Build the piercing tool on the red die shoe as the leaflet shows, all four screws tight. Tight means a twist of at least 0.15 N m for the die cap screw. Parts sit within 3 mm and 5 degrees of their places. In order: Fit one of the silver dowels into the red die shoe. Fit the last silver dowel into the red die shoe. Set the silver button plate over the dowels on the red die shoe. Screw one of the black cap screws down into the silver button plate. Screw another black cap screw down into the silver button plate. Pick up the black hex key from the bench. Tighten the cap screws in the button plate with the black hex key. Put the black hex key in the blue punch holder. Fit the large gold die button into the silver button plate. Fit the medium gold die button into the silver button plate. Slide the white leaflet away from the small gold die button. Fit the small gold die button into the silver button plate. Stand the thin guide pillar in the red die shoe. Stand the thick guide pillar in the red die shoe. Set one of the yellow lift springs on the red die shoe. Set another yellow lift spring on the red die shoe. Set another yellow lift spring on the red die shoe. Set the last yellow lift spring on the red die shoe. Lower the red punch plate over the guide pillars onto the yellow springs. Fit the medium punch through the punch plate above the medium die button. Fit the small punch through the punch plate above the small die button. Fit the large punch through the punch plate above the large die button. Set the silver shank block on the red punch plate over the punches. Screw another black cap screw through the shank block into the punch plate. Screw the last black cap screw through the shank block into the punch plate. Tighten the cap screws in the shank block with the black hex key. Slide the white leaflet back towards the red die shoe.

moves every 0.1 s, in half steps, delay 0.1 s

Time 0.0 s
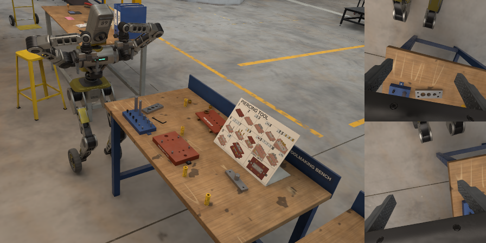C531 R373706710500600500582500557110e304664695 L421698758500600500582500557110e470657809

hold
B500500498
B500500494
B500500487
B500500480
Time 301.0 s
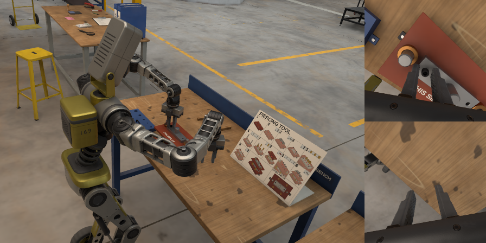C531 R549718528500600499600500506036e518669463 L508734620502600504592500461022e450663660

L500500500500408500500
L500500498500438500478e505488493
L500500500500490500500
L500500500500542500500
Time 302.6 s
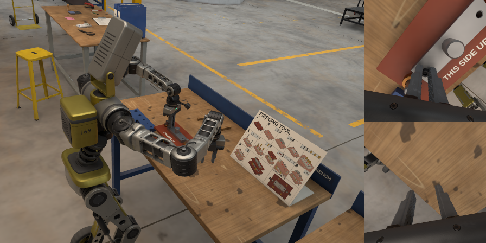C531 R549718528500600499600500506036e518668463 L508734620504600497443499418012e448667663

L498500500500612498500
L498500500500612498500e502502498
L498500502502612500500
L498500502502612500500
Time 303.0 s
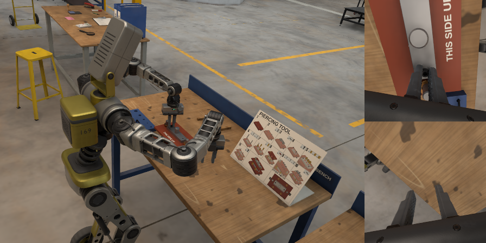C531 R549718528500600499600500506036e518668463 L508734619501600495401500490012e448669663

L498500502500612500500
L498500502500612500500
L500500502502612500500
L500500502502612498500
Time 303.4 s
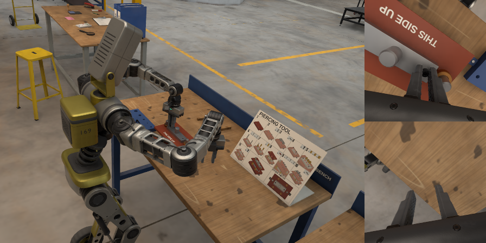C531 R549718528500600499600500506036e518669463 L508734619497600496427500569012e450671662

L500500502500612498500
L500500502500610500500e505494495
L500500502502592500500
L500500502500566500500
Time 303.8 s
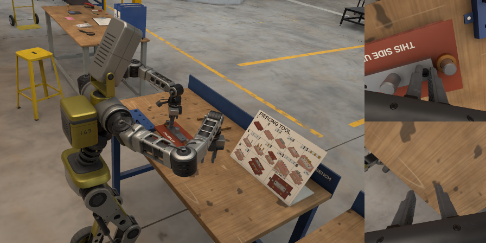C531 R549718528500600499600500506036e518669463 L507735620496600500502500600012e451671661

L500500502500536500500
hold
L500500500500502500500
hold
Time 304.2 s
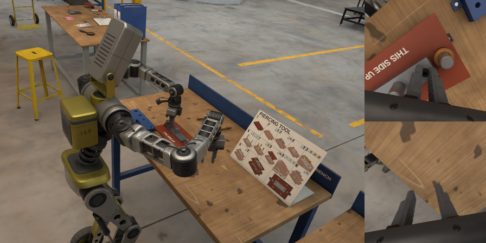C531 R549718528500600499600500506036e518669463 L508735620496600501525500597012e451671661

L500500500500496500510
L500500500500474500509
L500500500500446500500
L500500500500418500500
L500500500500398500500
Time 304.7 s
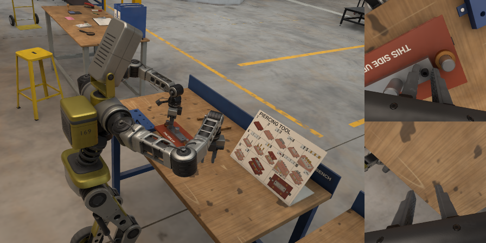C531 R549718528500600499600500506036e518669463 L507735620496600500504500600021e451671661

L500500498500390500500
L500500498500388500500
L500498498498388500500
L502498498498388500500e493490505
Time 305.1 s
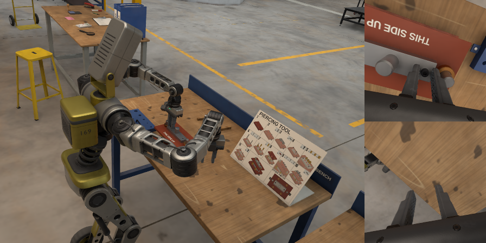C531 R549718528500600499600500506036e518669463 L508735620497600497430500572021e450671661

L502500500500388500500
R500500500 L500502500500388500500
L500502500498388500500
L502500500498388500500
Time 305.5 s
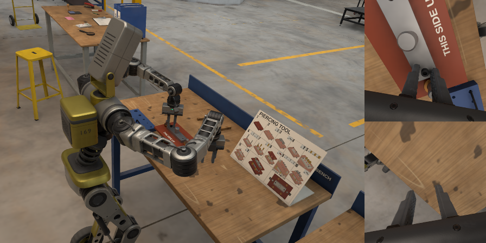C531 R549718528500600499600500506036e518669463 L508735619501600496400500494021e449669662

L502500500500388502500e500486498
L502500500500388502500
L500498500500388500500
L500500502500388500500
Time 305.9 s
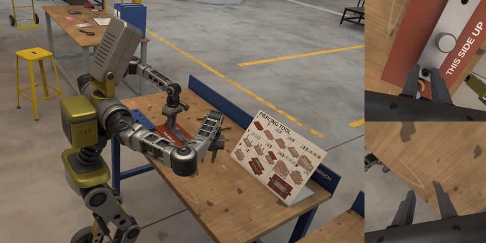C531 R549718528500600499600500506036e518669463 L508735620503600497439500421021e448667662

L500500502500388500500
L500500500500388500500
L500500500500388500500e505486493
L500500502498388500500
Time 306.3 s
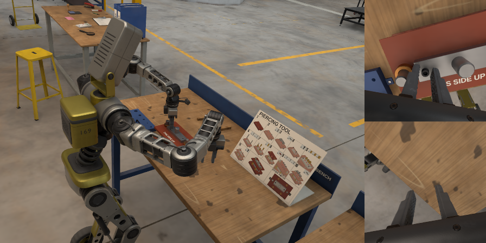C531 R549718528500600499600500506036e518669463 L508734620504600501520500402021e449666662

L500500502498388500500
L500500500500388500500
L498500500500388502500
L498500502500392502500e505488493
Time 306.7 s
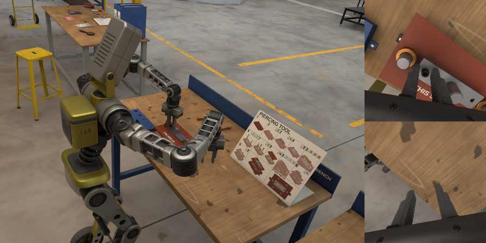C531 R549718528500600499600500506036e518669463 L508734620503600503587499451021e450663660

L500500502500410500500
L500500500500438500479
L500500498500490500500
L500500500500540500500
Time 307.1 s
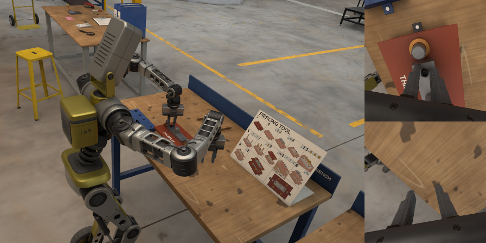C531 R549718528500600499600500506036e518669463 L508734620500600504599500516012e451662659

L500500500500580500500
L500500498500604500500
L500500498500610500500
L500500498500612500500e493504507
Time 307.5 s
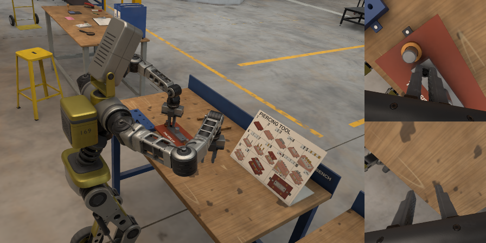C531 R549718528500600499600500506036e518669463 L508735620502600504593500464012e450663660

L500500498500612500500
L500500498500612500500
L498500498500612498500
L498500500500612498500
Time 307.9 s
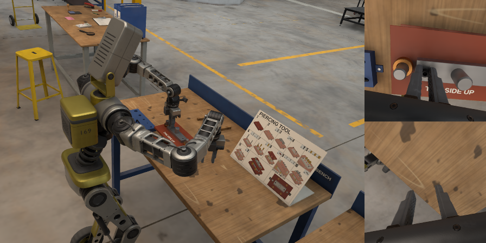C531 R549718528500600499600500506036e518669463 L508735620504600501534500406012e449665661

L498500500500612500500
L498500500502612500500
L498500500502612500500e500502500
L498500500502612500500
